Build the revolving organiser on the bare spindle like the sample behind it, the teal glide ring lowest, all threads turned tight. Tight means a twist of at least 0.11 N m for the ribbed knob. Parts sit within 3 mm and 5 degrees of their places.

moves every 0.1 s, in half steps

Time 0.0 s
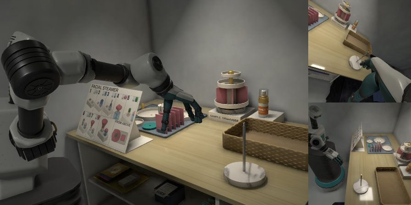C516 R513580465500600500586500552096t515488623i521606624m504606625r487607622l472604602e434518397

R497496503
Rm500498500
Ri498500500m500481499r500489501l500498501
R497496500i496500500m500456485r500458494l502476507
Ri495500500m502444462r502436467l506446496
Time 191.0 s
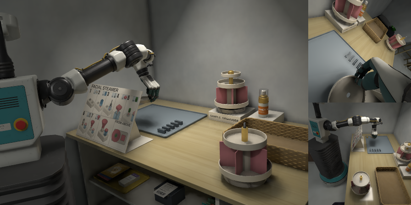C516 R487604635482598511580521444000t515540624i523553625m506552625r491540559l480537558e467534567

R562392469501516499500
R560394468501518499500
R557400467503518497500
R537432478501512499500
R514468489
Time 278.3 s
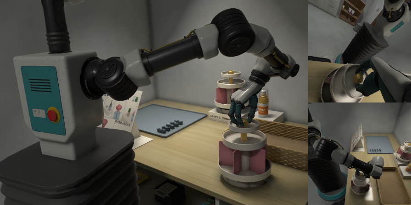C516 R571591486500600500405499469026t508526624i525565625m505569626r490543556l478542551e548511444

R496444501501484499500t504491500i499512500m501510499r500500504l501498505
R497422500t505494500i499510500m501504499r500499503l500499503
R496412498t505499501i499503501m501499500r500498506l501498506
R497406500r500498505
R497414500
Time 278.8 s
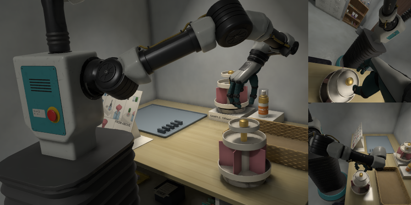C516 R570572487500600501407500465041t514519624i524575626m506575625r490540564l479539558e546505442

R497442500r500500502l500500502
Rr500500502
hold
hold
hold
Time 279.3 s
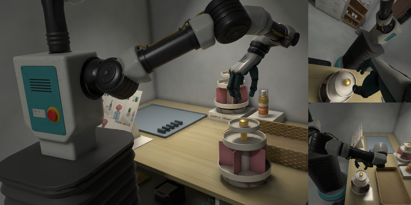C516 R571567487500600500406500465040t515519624i524574626m506574625r490540566l478539559e545503441

hold
R496496498
hold
hold
hold
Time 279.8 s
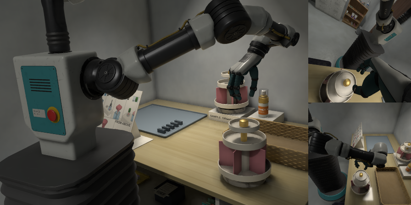C516 R571567487500600500406500465040t515519624i524574626m506574625r490540566l478539559e545502441

hold
hold
hold
hold
hold
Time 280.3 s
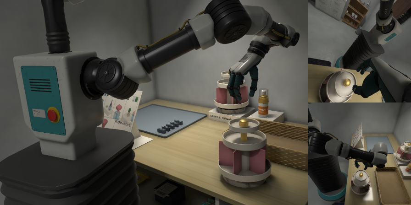C516 R571567487500600500406500465040t515519624i524574626m506574625r490540566l478539559e545502441

done
